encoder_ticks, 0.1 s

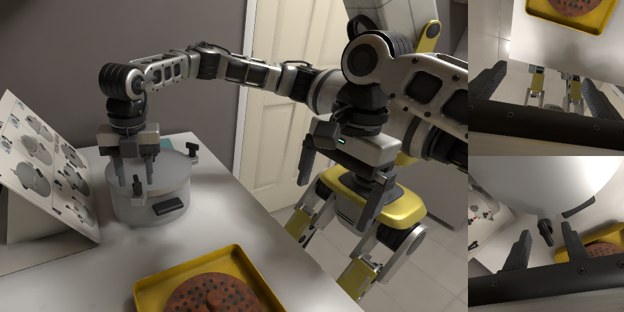R joints 101 29 -99 69 -80 90 -33, 550 -182 166, 0 0 -100, -95 30 0, 45. L joints 105 42 -77 123 -68 102 -95, 320 130 254, 0 0 -100, 0 -100 0, 110. Torso joints 324. Base. Camera 638 317 501, -49 -72 -49, -85 52 7
3192,2377,919,2833,1141,3069,1669,45,3246,2525,1168,3445,1278,3214,963,110,324,0,0,2048

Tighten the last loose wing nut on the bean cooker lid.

3196,2405,920,2869,1139,3069,1654,45,3246,2524,1168,3445,1278,3214,964,110,324,0,0,2048
